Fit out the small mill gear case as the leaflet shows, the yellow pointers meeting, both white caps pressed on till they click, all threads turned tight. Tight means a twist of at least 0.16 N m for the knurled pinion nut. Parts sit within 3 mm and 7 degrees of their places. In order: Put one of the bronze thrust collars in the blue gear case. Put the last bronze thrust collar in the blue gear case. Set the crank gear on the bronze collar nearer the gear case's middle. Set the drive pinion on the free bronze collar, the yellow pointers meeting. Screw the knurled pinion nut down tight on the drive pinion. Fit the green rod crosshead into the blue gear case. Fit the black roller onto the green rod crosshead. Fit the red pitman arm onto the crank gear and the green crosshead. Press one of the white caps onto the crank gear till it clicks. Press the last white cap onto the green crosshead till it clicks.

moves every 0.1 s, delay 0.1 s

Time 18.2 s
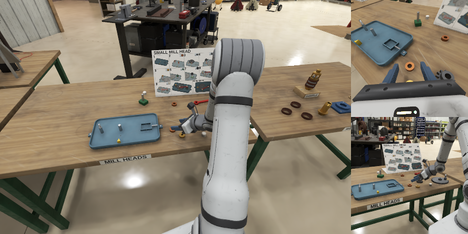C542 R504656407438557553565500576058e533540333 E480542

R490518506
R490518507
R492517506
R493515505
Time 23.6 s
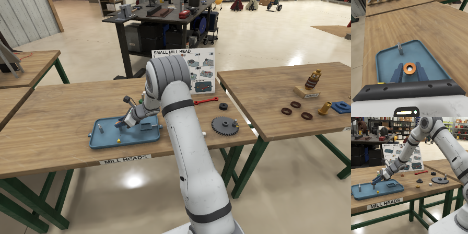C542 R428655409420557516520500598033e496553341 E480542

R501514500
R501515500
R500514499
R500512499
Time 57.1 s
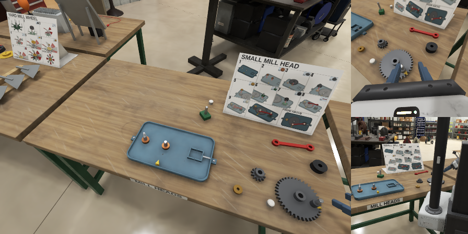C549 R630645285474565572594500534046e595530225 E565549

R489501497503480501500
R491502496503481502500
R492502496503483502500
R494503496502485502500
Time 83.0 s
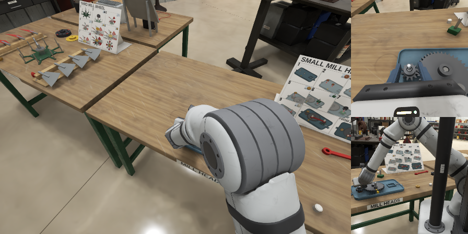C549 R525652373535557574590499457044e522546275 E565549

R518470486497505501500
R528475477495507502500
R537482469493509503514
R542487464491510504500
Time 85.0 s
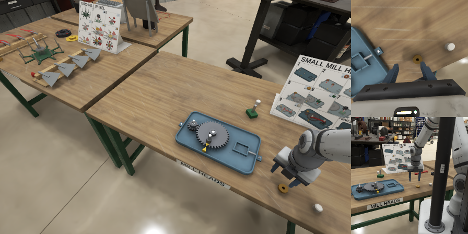C549 R598654304506600502559499419058e565526248 E565549

R511504488498499504500
hold
hold
R500500500500499500500
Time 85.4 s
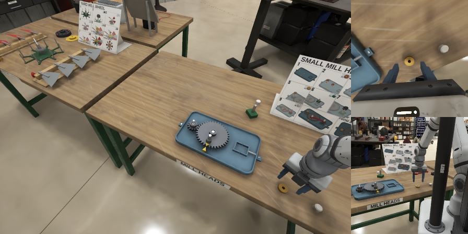C549 R602655300500600500560500420058e570527247 E565549

hold
hold
hold
R499506500
R499512500
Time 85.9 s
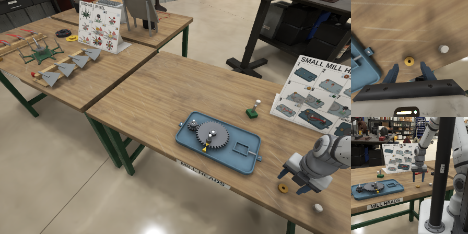C549 R602655300500600500561500421058e570527248 E565549

R499517500
R499518500
R499516499500501500500
R500514499
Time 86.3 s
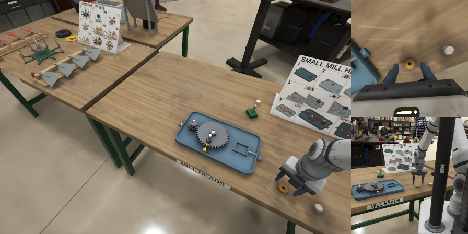C549 R602662300500600500561500421058e572529251 E565549

R500510500500500500500
R500508500
hold
hold
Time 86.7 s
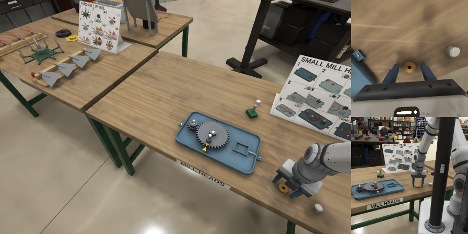C549 R602666300500600500560500420058e574532254 E565549

hold
R500500500500500500464
R500500500
hold
hold
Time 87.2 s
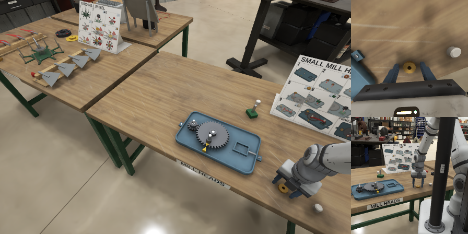C549 R602667300500600500560500420052e574532255 E565549

hold
hold
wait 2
R499498500
R498490502
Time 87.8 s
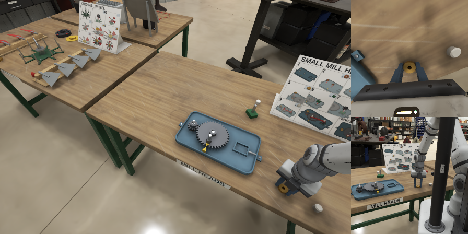C549 R602667300500600500560500420032e574532254 E565549

R495481505500499500500
R488476512500496500500
R480477519500494500500
R471481526500492500500
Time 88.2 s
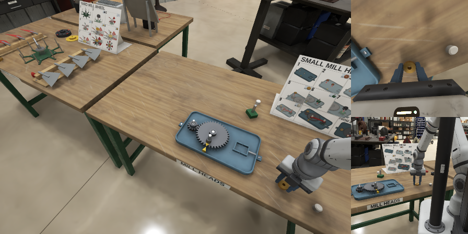C549 R600660302500600500562500422032e571529252 E565549

R465484530500491500500
R461485533500490500500
R459486535500490501500
R459486536500490501500
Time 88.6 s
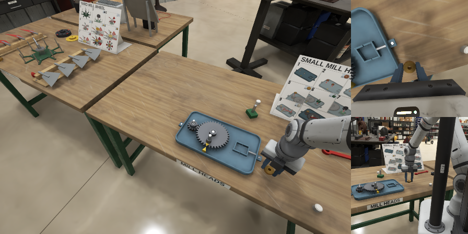C549 R586653314501600500572499430032e563528254 E565549

R460486536500491501500
R460486537500491500500
R460487537500491500500
R461487537500492500500
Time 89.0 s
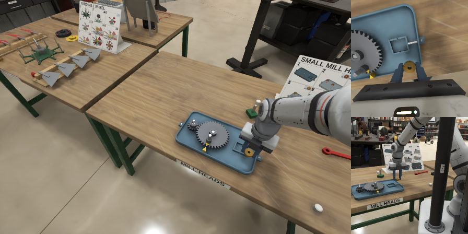C549 R570648330500600499580499440032e556530259 E565549

R461487537500493501500
R461487538501493501500
R460488537501493501500
R460489536500493500500
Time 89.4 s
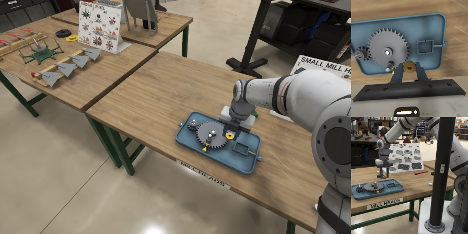C549 R554642346500600499586499450032e549535267 E565549

R459489536500493500500
R460490534500494500500
R463490530501495500500
R468491525501495501500
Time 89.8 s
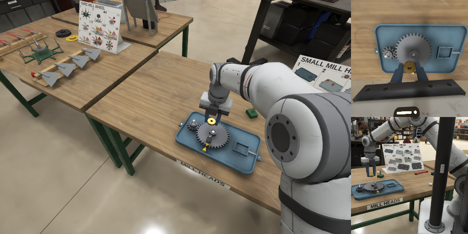C549 R538638361500600499591499458032e542543276 E565549

R472493521501496501500
R477495516500497500500
R482497512500498500500
R490498506
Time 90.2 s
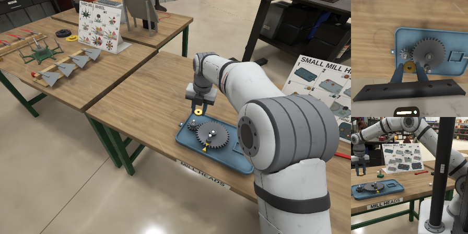C549 R526635370500600499593500464032e536550282 E565549

hold
hold
R501502500
R501506501
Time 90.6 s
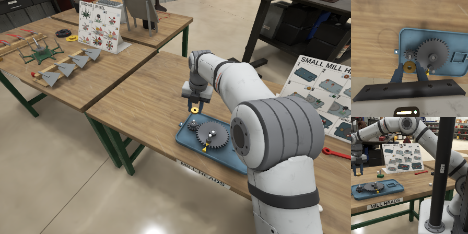C549 R524635372500600500593500464032e535551283 E565549

R501512500
R501517500
R500522500
R500524500501500500500
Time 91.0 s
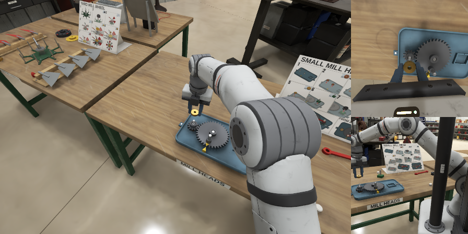C549 R524639372500600500593500464032e535553284 E565549

R500519500
R500511499
R500507500
R500506500
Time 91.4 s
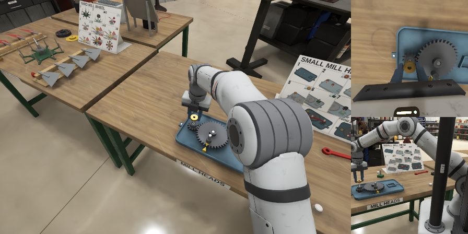C549 R524647372500600501593500464032e535555286 E565549

R500506500
R500506500
R500507500
R500508500
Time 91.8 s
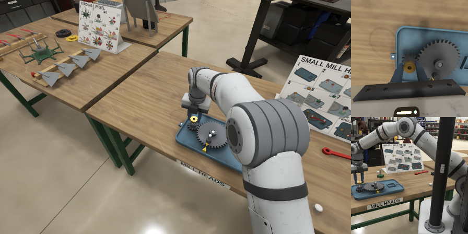C549 R524650372500600501593500464032e534556286 E565549

R500506500
hold
hold
hold
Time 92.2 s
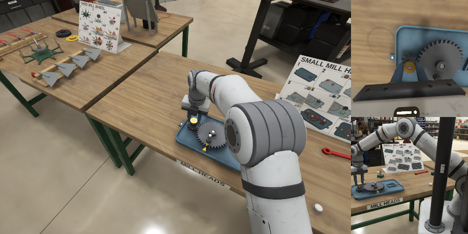C549 R524652372500600500593500464032e534557287 E565549

hold
R500500500500522500500
R500500500500544500500
R500500500500555500500
R500500500500556500500
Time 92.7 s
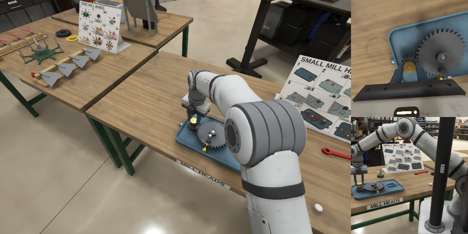C549 R524652372500600500573500431032e534557287 E565549

R500500500500556500500
R500499500500556500500
R500499501500556500500
R500499501500556500500
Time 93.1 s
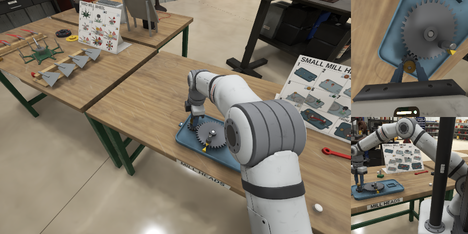C549 R524652372501600500502500400032e534557287 E565549

R500499501500556500500
R500499501500556500500
R500499501500556500500
R500499502500556500500
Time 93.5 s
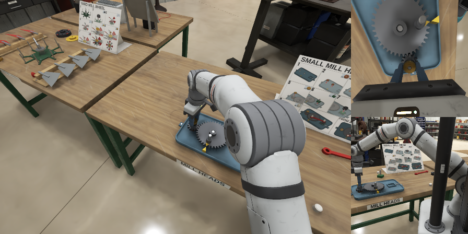C549 R524652372501600500430500429032e534557287 E565549

R500499502500556500500
R500499502501556500500
R500499502501556500500
R501499502501557500500
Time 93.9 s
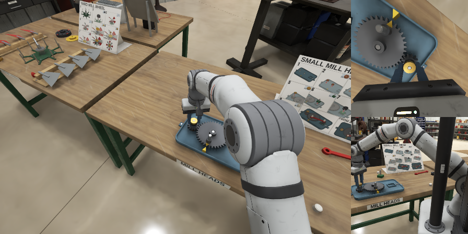C549 R524652371501600499400501500032e534557287 E565549

R501499502501557500500
R501499502501556500500
R501499502501556500500
R502499502501556500500
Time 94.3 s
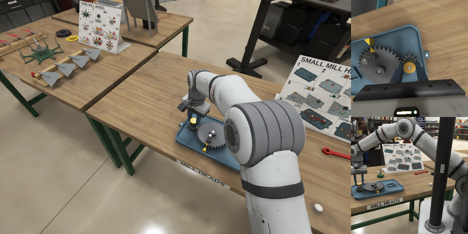C549 R524652372500600499430501572032e534557287 E565549

R502499502501556500500
R502499502500556500500
R502499501500556499500
R502499501500556499500
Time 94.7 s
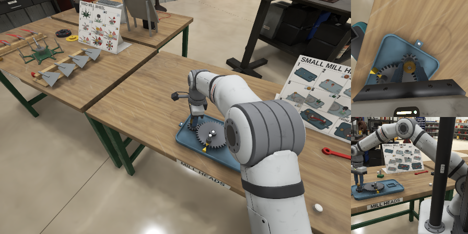C549 R524652372499600499503501600032e535557287 E565549

R502499501500556499500
R502499501500556500500
R502499500500556500500
R502498500500553499500
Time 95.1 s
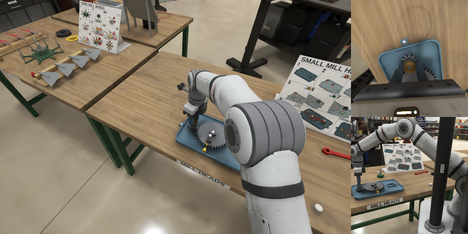C549 R524652372499600500573500568032e535557287 E565549

R502498500500534500500
R501498500500514500500
hold
hold
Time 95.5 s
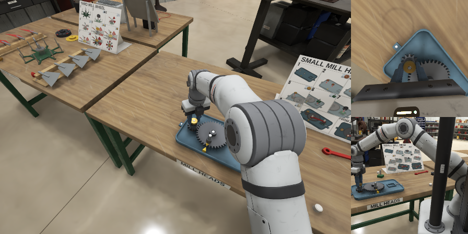C549 R524652372500600500594500533032e535557287 E565549

R501499500500500500510
hold
hold
hold
hold
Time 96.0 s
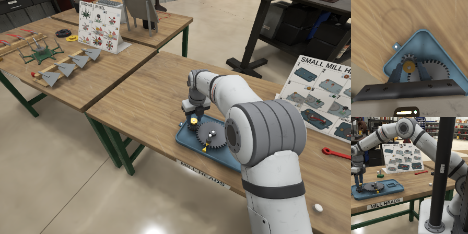C549 R524652372500600500594500533042e534557287 E565549

R500502500
R500504500500496500500
R500504500500477499500
R500502499500456499500
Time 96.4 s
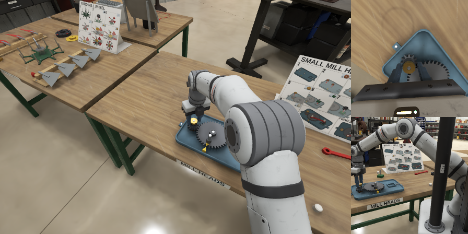C549 R524653372500600500593500538042e535557287 E565549

R499500499500444500500
R500500500500442500500
R500500500500442500500
R500500500500443500500
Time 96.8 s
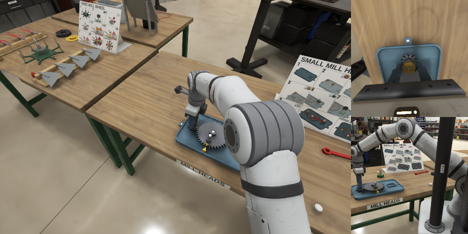C549 R524653372500600500539500592042e534557287 E565549

R500499500500443500500
R500500500500442500500
R500500500500442500500
R500500500500442500500
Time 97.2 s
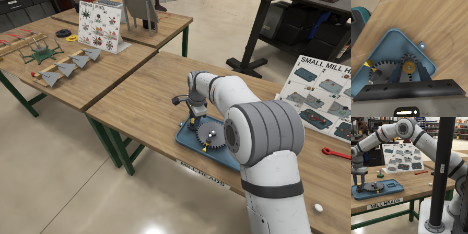C549 R524653372500600500460500592042e534557287 E565549

R500500500500442500500
R500500500500442500500
R500500500500442499500
R500499500500442499500
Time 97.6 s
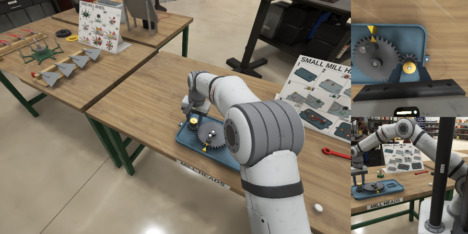C549 R524653372500600500405500533042e534557287 E565549

R500499499500442500500
R500500500499442500500
R501500500500442500500
R500500500500442500500
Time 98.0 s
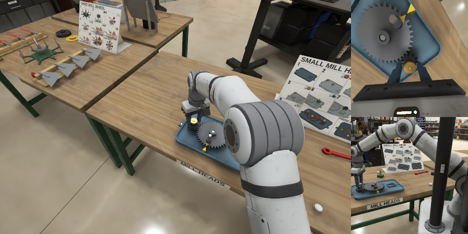C549 R524653372500600500412500453042e534557288 E565549

R500499499500443500500
R500500500500443499500
R500500500500442500500
R500500500500442500500
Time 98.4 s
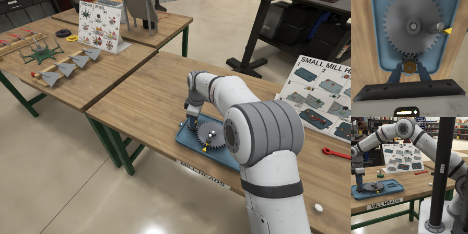C549 R524653372501600500474500403042e534557287 E565549

R500500500500442500500
R500500500500442500500
R500500500500442500500
R500499500500442500500
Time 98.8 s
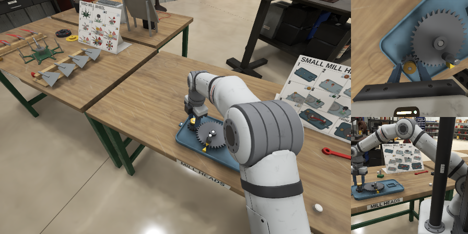C549 R524653372500600500554500416042e534557288 E565549

R500499500500442500500
R500500500500446500500
R500500500501465500500
hold
